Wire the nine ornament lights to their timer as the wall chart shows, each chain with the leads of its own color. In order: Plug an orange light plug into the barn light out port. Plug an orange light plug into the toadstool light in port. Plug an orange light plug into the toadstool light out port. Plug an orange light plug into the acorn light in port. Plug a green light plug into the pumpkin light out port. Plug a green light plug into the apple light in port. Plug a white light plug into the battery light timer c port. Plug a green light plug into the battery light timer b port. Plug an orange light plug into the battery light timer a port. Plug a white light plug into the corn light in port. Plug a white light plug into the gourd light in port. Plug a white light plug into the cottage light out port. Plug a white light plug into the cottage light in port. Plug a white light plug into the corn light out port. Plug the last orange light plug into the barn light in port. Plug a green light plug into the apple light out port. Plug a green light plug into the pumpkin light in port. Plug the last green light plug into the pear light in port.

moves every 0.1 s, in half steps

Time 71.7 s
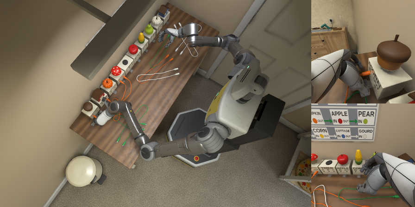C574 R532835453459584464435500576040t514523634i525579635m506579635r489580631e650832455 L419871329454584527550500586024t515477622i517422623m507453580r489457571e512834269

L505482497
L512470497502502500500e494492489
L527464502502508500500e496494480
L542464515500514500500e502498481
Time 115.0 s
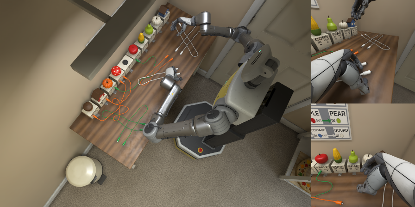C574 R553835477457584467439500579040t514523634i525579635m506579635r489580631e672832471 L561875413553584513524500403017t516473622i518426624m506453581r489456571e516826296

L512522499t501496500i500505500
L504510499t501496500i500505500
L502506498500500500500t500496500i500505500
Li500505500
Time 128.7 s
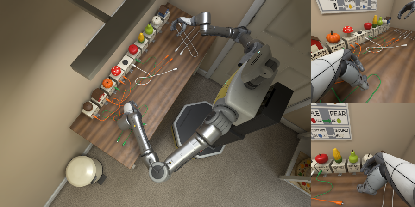C574 R553835477457584467439500579040t514523634i525579635m506579635r489580631e672832471 L490862343551585517542493410005t517465622i519434623m507453580r489456571e523797241

L502506452504540499500
L502508452504540499500
L502510452504540499500
L504512454504538499500
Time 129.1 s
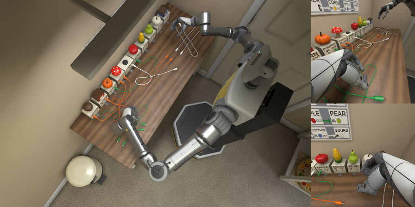C574 R553835477457584467439500579040t514523634i525579635m506579635r489580631e672832471 L490863333553585507519496402005t517465622i519434623m507453580r489456571e522799242

L507514456502540498500
L507518456502540498500
L506522462502536498500
L509524476502528498500
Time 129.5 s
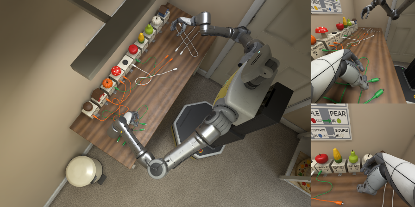C574 R553835477457584467439500579040t514523634i525579635m506579635r489580631e672832471 L491868323553584494489500401005t517465622i519434623m507453580r489456571e521802246

L507518486502520498500
L505508495
hold
L502498500498500500500
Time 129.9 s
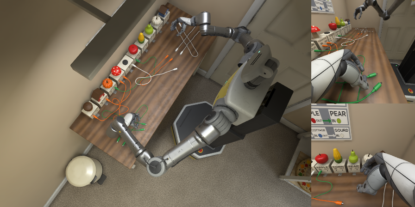C574 R553835477457584467439500579040t514523634i525579635m506579635r489580631e672832471 L492870321554584490480501402005t517465622i519434623m507453580r489456571e520804248

hold
L508502500t500504500i499496500
L523506501500498500500t499506500i499494500
L535510501500496500500
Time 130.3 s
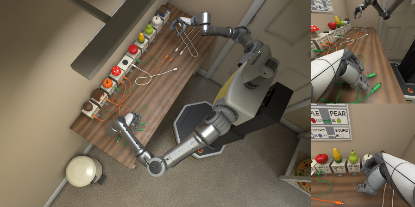C574 R553835477457584467439500579040t514523634i525579635m506579635r489580631e672832471 L493871321554584490481500402010t517468622i518431623m507453580r489456571e521805247

L539512502500494500500
L531514503
L519516502
L506516501
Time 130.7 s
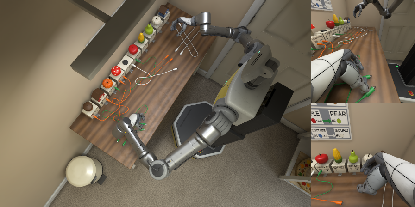C574 R553835477457584467439500579040t514523634i525579635m506579635r489580631e672832471 L499874322554584491483500401014t516471622i518428623m507453580r489456571e524806244

L502516500
L502512500
hold
L502502502
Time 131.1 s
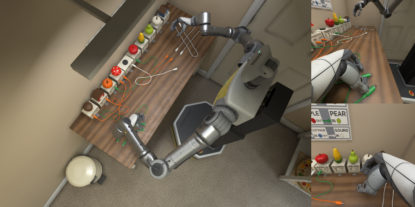C574 R553835477457584467439500579040t514523634i525579635m506579635r489580631e672832471 L499877322554584491483500401014t516471622i518428623m507453580r489456571e524807245

L503500505
L504500509
L505500511
L504498509
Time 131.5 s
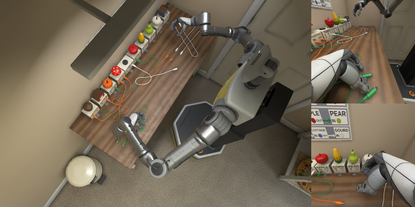C574 R553835477457584467439500579040t514523634i525579635m506579635r489580631e672832471 L500877323554584491483500401014t516471622i518428623m507453580r489456571e524808246

hold
hold
hold
hold
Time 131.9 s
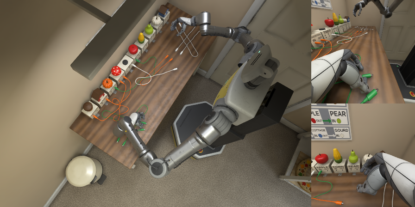C574 R553835477457584467439500579040t514523634i525579635m506579635r489580631e672832471 L500877324554584491483500401014t516471622i518428623m507453580r489456571e523808246

hold
L504498501
hold
hold
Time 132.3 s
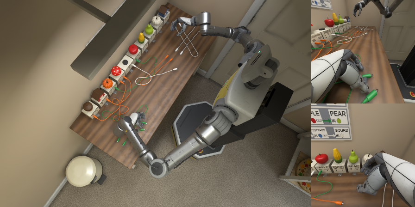C574 R553835477457584467439500579040t514523634i525579635m506579635r489580631e672832471 L500877324554584491483500401014t516471622i518428623m507453580r489456571e524808246

hold
hold
hold
hold
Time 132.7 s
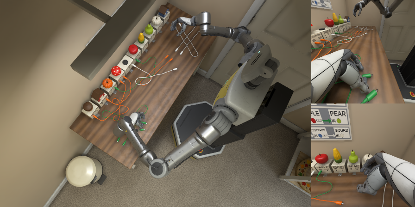C574 R553835477457584467439500579040t514523634i525579635m506579635r489580631e672832471 L500877324554584491483500401014t516471622i518428623m507453580r489456571e524808246

L502500498t500498500i499501500
Lt501495500i500504500
L501502496
Lt501495500i501504500
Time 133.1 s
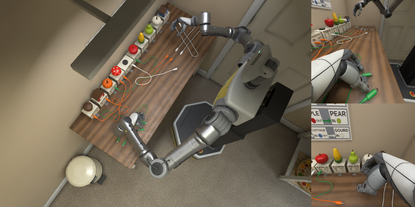C574 R553835477457584467439500579040t514523634i525579635m506579635r489580631e672832471 L500877324554584491483500401008t517467622i518431623m507453580r489456571e524808246

L501502496t501495500i501504500
L501502496i500504500
L502502498t501496500i500504500
L502504498t501496500i500504500
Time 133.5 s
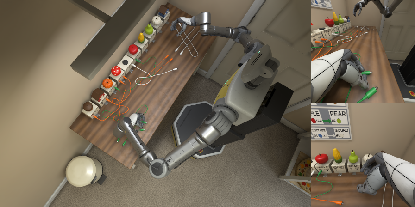C574 R553835477457584467439500579040t514523634i525579635m506579635r489580631e672832471 L500878323554584491483500401001t518462622i519435623m507453580r489456571e524808246

Lt500499501i500504501
L503504497t500497499i500504498r500500499
Lt501488495i502512494m500500497r500500497
Lt502479490i504519488
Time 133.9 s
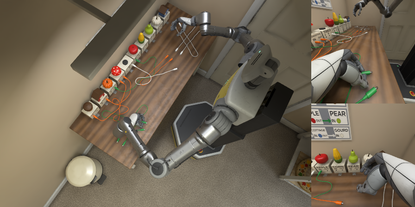C574 R553835477457584467439500579040t514523634i525579635m506579635r489580631e672832471 L500878323554584491483500401000t518461621i519438623m507453579r489456570e524808246

Lt502478490i504520488m500500496r500500497
Lt502478491m500500497r500500497
Lt502478491m500500497r500500497
Lt502479491m500500497r500500497
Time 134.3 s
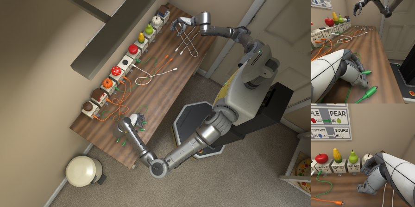C574 R553835477457584467439500579040t514523634i525579635m506579635r489580631e672832471 L500878323554584491483500401000t518460621i520439622m507453575r489456566e524808245

L504504499t502479490m500500497r500499497
L504502499t502479490i503519489m500500497r500499497
L504492499t502479490m500500497r500499497e496490499
L504480501500498500500t502479490m500500497
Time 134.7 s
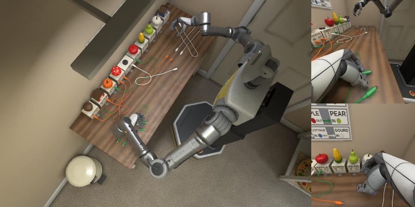C574 R553835477457584467439500579040t514523634i525579635m506579635r489580631e672832471 L500878323554584491483500401000t518460621i520439622m507453571r489455562e524807245

L501468506500492500500t502481491i503517491m500499497r500499498
L500464510498484500500t501486495i501512495
L500466520496472501500t501491497i501507498m500499498r500499499
L501468531496464501500t501491497r500499499
